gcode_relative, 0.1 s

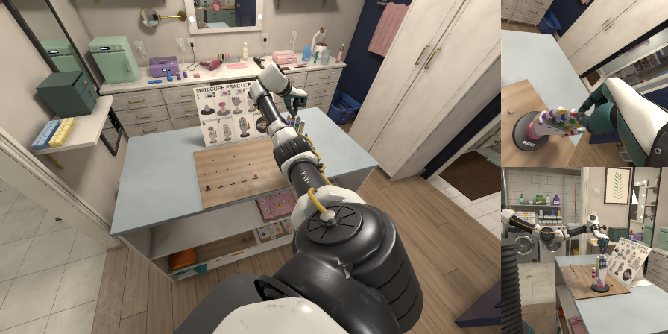R 393 -731 251, -22 -12 -97, -14 -98 16, 0, tips 15 41 123, 17 52 125, 6 45 63, -10 43 56, -22 42 51. Base. Head -48 46. Camera 54 -65 677, 45 -52 -73, -74 -67 1

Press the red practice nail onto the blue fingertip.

G91 G1 X1.0 Y-0.4 Z2.0
